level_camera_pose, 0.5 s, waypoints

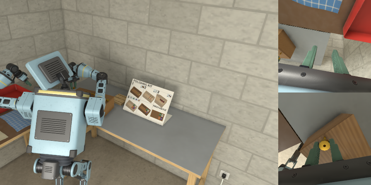R -553 972 1821, 0 100 1, 71 -1 70, 26. L -921 917 1744, 29 87 40, -81 0 59, 39. Base. Camera 1137, 3 48 88, 100 -6 0
R362743705500600501571499570026 L270729686529587540419500559039 B500500500

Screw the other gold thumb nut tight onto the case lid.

R362746705500600501571499571000
